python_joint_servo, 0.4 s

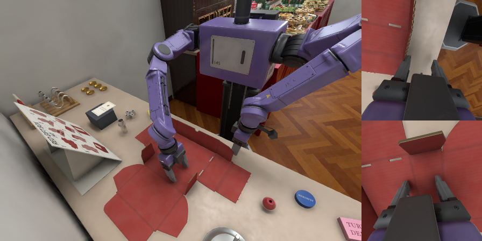R joints 94 -3 52 51 -31 -64 -33, 590 44 798, 0 24 -97, 100 0 0, 69. L joints 136 37 22 130 -63 -42 -17, 372 189 832, 0 -13 -99, -100 0 0, 56. Torso joints 715. Base. Camera 835 313 1393, -55 -51 -67, -62 78 -9
right.servo_j([1.639, -0.051, 0.907, 0.889, -0.546, -1.115, -0.577])
right.gripper.move(0.069)
left.servo_j([2.370, 0.654, 0.381, 2.270, -1.106, -0.731, -0.297])
left.gripper.move(0.056)
torso.move(0.715)
base.move(0.000, 0.000, 0.000)

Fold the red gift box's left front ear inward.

right.servo_j([1.618, -0.060, 0.902, 0.872, -0.552, -1.104, -0.586])
right.gripper.move(0.070)
left.servo_j([2.273, 0.565, 0.489, 2.130, -0.998, -0.760, -0.328])
left.gripper.move(0.072)
